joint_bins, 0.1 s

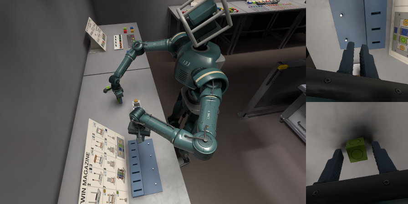R joints 83 22 -115 65 -84 63 20, 550 -161 26, 0 0 -100, 40 -92 1, 52. L joints 84 65 -89 111 85 -88 -64, 422 302 172, 0 2 -100, 94 -34 -1, 12. Torso joints 498. Base. Camera 423 713 919, -12 -66 -74, -98 19 -1

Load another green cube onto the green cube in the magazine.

128 128 128 128 128 128 128 56 128 128 128 128 128 128 128 28 128 128 128 128
